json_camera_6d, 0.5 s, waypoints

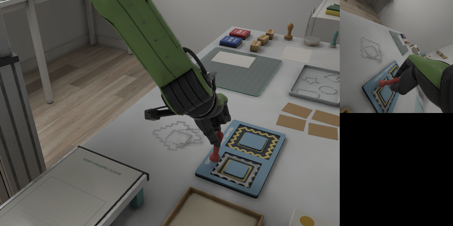R 105 53 758, 36 78 51, 19 -60 77, 6, tips 16 31 124, 15 60 126, 6 45 62, -10 43 56. Camera 549, 0 -84 -54
{"arm": {"position": [0.105, 0.053, 0.758], "rotation": [-0.911, 0.183, 0.369, 0.193, -0.602, 0.775], "gripper": 0.006, "thumb": [0.016, 0.031, 0.124], "index": [0.015, 0.060, 0.126], "middle": [0.006, 0.045, 0.062], "ring": [-0.010, 0.043, 0.056]}}

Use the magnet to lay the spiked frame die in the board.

{"arm": {"position": [0.083, 0.065, 0.749], "rotation": [-0.918, 0.206, 0.339, 0.159, -0.592, 0.790], "gripper": 0.000, "thumb": [0.016, 0.040, 0.121], "index": [0.017, 0.049, 0.122], "middle": [0.006, 0.045, 0.062], "ring": [-0.010, 0.043, 0.056]}}
